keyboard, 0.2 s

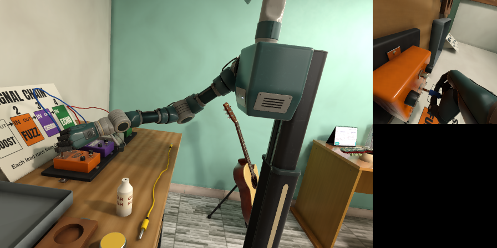R -413 311 659, -91 40 6, -6 1 -100, 2, tips 19 34 106, 19 58 108, 6 45 62, -10 43 56, -22 42 51. Base. Camera 399, 3 26 97, 99 -12 0

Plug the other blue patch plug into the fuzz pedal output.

> d1 f7 s1 x2 thumb -1 -2 0 index 0 1 0
